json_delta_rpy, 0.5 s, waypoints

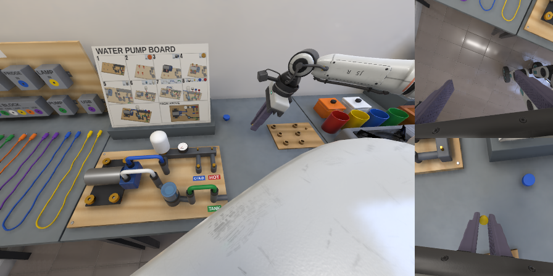R 384 -441 93, 20 18 -96, 69 -72 1, 18. L 329 430 270, 0 0 -100, 0 -100 0, 128. Base. Head -34 49. Camera 134 -44 509, 54 -37 -76, -56 -83 0

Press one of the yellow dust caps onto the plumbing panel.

{"right": {"position": {"x": -25.9, "y": 156.7, "z": 2.5}, "rotation": {"roll": 0.7, "pitch": 0.3, "yaw": 42.4}, "grip": 0.00}, "left": {"position": {"x": 0.2, "y": 0.0, "z": -0.1}}}
